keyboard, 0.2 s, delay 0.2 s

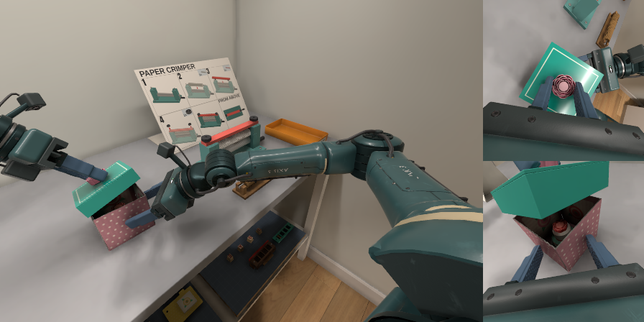R -222 343 333, -87 49 -3, -2 2 100, 75. L -291 251 331, 52 77 37, 83 -35 -42, 35. Base. Camera 395, 0 55 84, 100 0 0

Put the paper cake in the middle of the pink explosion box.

R> x1 L> d3 f2 j2 x12
